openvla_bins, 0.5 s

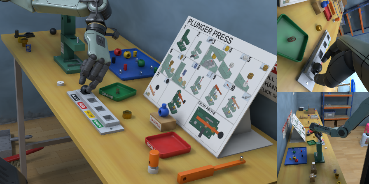R -166 -28 1450, -47 87 15, 45 39 -80, 25, tips 20 25 149, 20 86 150, 8 52 89, -13 48 79. Camera 623, 6 -91 -40

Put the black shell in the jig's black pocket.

125 127 126 160 156 71 56 128 128 128 128 128 128 128 128 128 128 128 128
